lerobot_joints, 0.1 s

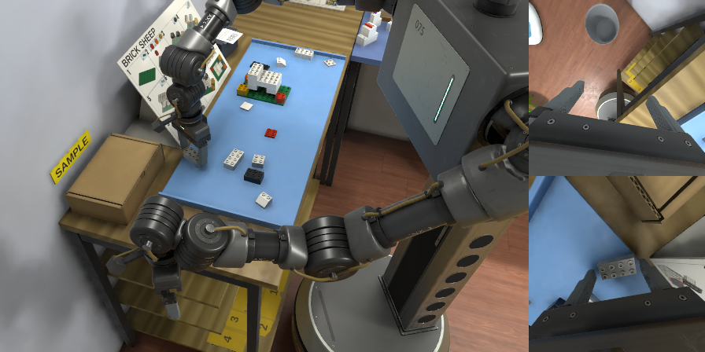R joints 84 28 -117 77 -60 1 -72, 568 -278 40, 0 0 -100, 54 -84 0, 77. L joints 42 -9 1 69 -18 -113 22, 638 162 112, 0 0 -100, 0 -100 0, 110. Torso joints 806. Base. Camera 562 614 927, -14 -65 -75, -98 18 3
{"right_j1.pos": 84.1, "right_j2.pos": 27.8, "right_j3.pos": -116.8, "right_j4.pos": 77.1, "right_j5.pos": -60.0, "right_j6.pos": 1.3, "right_j7.pos": -72.0, "right_grip.pos": 70, "left_j1.pos": 42.3, "left_j2.pos": -8.6, "left_j3.pos": 0.5, "left_j4.pos": 69.0, "left_j5.pos": -17.9, "left_j6.pos": -112.5, "left_j7.pos": 22.0, "left_grip.pos": 100, "t1.pos": 805.6, "forward.pos": 0.0, "left.pos": 0.0, "turn_left.pos": 0.0}

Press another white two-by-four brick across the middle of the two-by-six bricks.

{"right_j1.pos": 83.0, "right_j2.pos": 27.4, "right_j3.pos": -117.0, "right_j4.pos": 76.0, "right_j5.pos": -59.2, "right_j6.pos": 1.0, "right_j7.pos": -72.5, "right_grip.pos": 70, "left_j1.pos": 42.2, "left_j2.pos": -8.6, "left_j3.pos": 0.5, "left_j4.pos": 69.1, "left_j5.pos": -17.9, "left_j6.pos": -112.5, "left_j7.pos": 22.0, "left_grip.pos": 100, "t1.pos": 805.6, "forward.pos": 0.0, "left.pos": 0.0, "turn_left.pos": 0.0}
